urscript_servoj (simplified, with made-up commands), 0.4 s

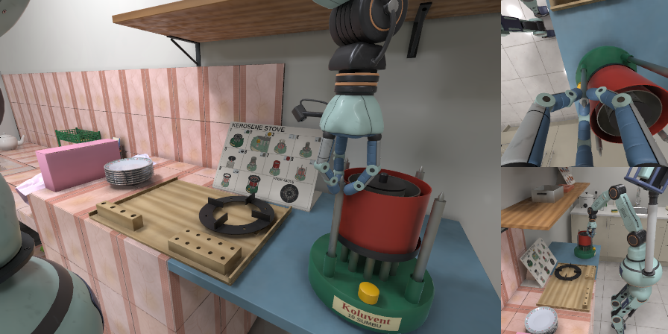R joints 42 24 104 7 47 -6, 355 -324 250, 1 0 -100, 76 -65 1, 8, tips 0 -12 146, 10 6 146, -11 6 146. Torso joints 288. Base. Camera -50 -365 406, 83 45 -32, 48 -88 1
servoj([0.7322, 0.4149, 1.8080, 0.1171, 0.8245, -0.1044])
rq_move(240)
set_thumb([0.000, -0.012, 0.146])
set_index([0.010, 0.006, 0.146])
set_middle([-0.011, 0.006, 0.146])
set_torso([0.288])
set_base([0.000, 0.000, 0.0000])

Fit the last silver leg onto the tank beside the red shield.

servoj([0.7317, 0.4189, 1.8102, 0.1176, 0.8170, -0.1047])
rq_move(241)
set_thumb([0.000, -0.014, 0.146])
set_index([0.011, 0.006, 0.146])
set_middle([-0.012, 0.006, 0.146])
set_base([0.000, 0.000, -0.0002])
